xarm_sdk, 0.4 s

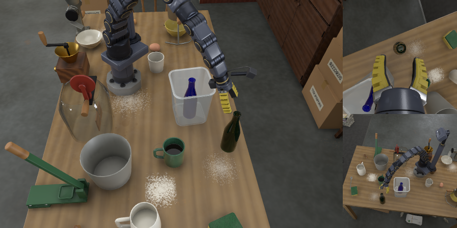R 539 22 245, 43 14 -89, 31 -95 0, 55. Camera 796 -569 915, -42 48 -77, 75 66 0
arm.set_servo_cartesian([539.3, 21.7, 245.1, 180.0, -26.6, 18.1])
arm.set_gripper_position(535)

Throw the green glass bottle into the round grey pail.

arm.set_servo_cartesian([548.0, 24.2, 227.4, 179.9, -26.8, 18.2])
arm.set_gripper_position(520)
